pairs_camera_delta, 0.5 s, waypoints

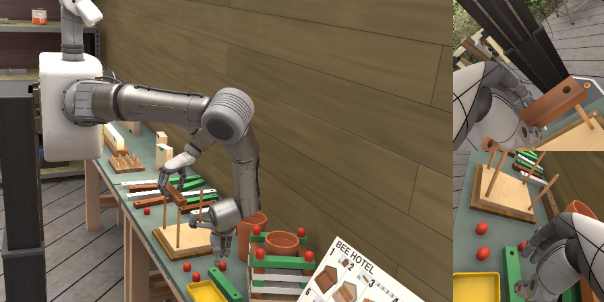R -28 329 1533, -7 94 33, 8 -32 94, 35, tips 14 25 134, 25 76 135, 6 76 135, -11 77 131. L -191 139 1740, -7 94 33, 89 -9 44, 27, tips 15 -29 134, 25 -72 135, 6 -72 135, -11 -72 131. Camera 926, 7 -94 -33

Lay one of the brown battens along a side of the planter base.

R: position x=+0 y=+0 z=+0 grip=-1 thumb thumb_x=+0 thumb_y=+0 thumb_z=-1 index index_x=+0 index_y=+0 index_z=+0 middle middle_x=+0 middle_y=+0 middle_z=+0 ring ring_x=+0 ring_y=+0 ring_z=+0 | L: position x=-1 y=+9 z=+2 rotation rx=-0.1 ry=+0.6 rz=+0.2 grip=-15 thumb thumb_x=+0 thumb_y=-20 thumb_z=-6 index index_x=-1 index_y=+11 index_z=-3 middle middle_x=+0 middle_y=+5 middle_z=-1 ring ring_x=+0 ring_y=+3 ring_z=-1
